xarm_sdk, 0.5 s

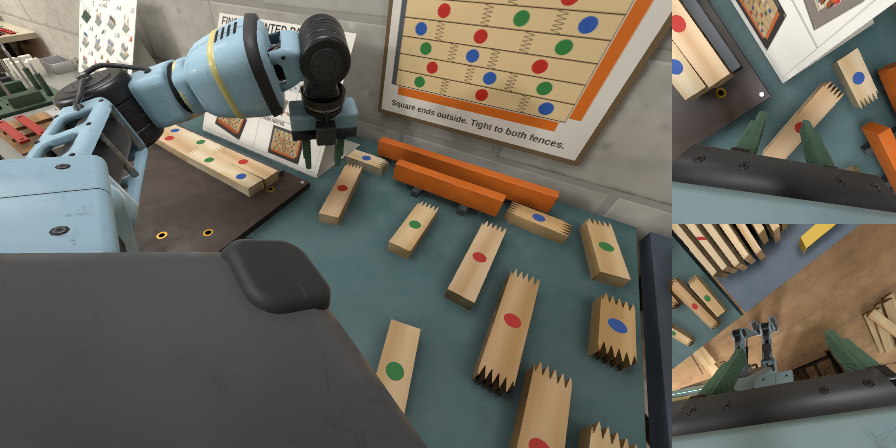R 305 -306 1158, 0 0 -100, 0 -100 0, 110. L 433 509 934, 9 22 -97, 92 -40 0, 47. Base. Head 57 44. Camera 181 69 1245, 39 61 -69, 84 -54 0
right.set_servo_cartesian([305.3, -305.6, 1158.0, 180.0, 0.0, 0.0])
right.set_gripper_position(850)
left.set_servo_cartesian([433.5, 508.9, 934.2, -179.7, -13.5, 66.2])
left.set_gripper_position(364)
base.move(0.0, 0.0, 0.0)
head.move(57.2, 43.8)

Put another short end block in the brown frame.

left.set_servo_cartesian([516.2, 532.4, 930.4, -179.7, -16.4, 94.4])
